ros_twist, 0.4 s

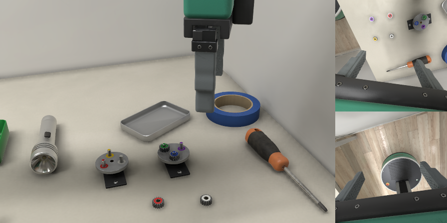R 576 41 305, 0 0 -100, 0 -100 0, 110. L 422 602 198, 0 0 -100, 37 93 0, 96. Camera 308 195 389, 13 87 -48, 99 -16 -3

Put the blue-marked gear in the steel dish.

right_twist: {linear: {x: 0.000, y: 0.000, z: 0.000}, angular: {x: 0.00, y: 0.00, z: 0.00}}
right_gripper: {position: 0.110}
left_twist: {linear: {x: -0.028, y: 0.056, z: -0.049}, angular: {x: -0.02, y: 0.01, z: -0.70}}
left_gripper: {position: 0.087}
